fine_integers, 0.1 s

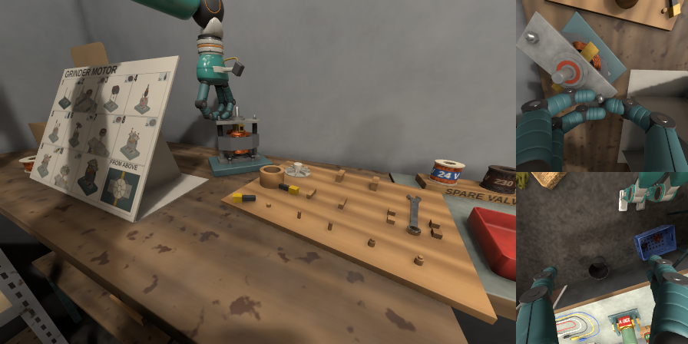R 304 -357 195, 0 0 -100, 0 100 0, 126, tips 0 -75 146, 12 74 147, -12 74 147. L 455 493 138, 1 0 -100, -95 -30 0, 5, tips 0 12 130, 12 -17 132, -12 -2 127. Base. Head 44 23. Camera 174 65 198, 66 65 -38, 70 -71 0
30400,-35739,19515,-19,31386,17,12610,0,-7489,14559,1151,7365,14673,-1151,7365,14673,45504,49262,13846,-25329,18560,-84,462,0,1213,12974,1152,-1668,13164,-1151,-250,12741,0,0,0,7752,3950

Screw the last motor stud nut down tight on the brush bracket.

30398,-35733,19514,-18,31386,15,12610,0,-7487,14559,1152,7361,14675,-1151,7360,14675,45499,49285,13792,-25453,18387,-79,1058,0,1280,12972,1151,-1759,13064,-1151,-1057,12933,-3,7,1,7752,3942
